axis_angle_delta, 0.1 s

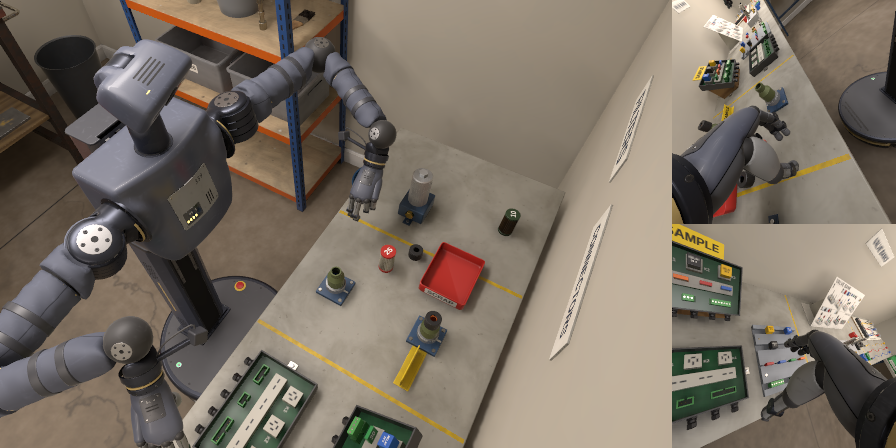R 402 -401 237, 0 0 -100, 77 -64 0, 96, tips 15 -12 123, 21 106 124, 4 106 125, -13 107 122, -28 104 102. L 393 307 97, 0 0 -100, -10 99 0, 42, tips 15 -18 124, 24 -75 125, 6 -75 125, -10 -40 66, -22 -39 60. Base. Camera 738 -434 1141, -29 51 -81, 87 50 0

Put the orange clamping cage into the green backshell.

right position: 0.0 0.0 0.0; rotation: -0.79 -0.58 -0.22 0.1
left position: -0.8 3.7 -0.6; rotation: 0.00 0.00 1.00 20.2; gripper: 4.2; thumb: 0.0 0.0 0.0; index: 0.0 0.0 0.0; middle: 0.0 0.0 0.0; ring: 0.0 0.0 0.0; little: 0.0 0.0 0.0
base: 0.0 0.0 0.0
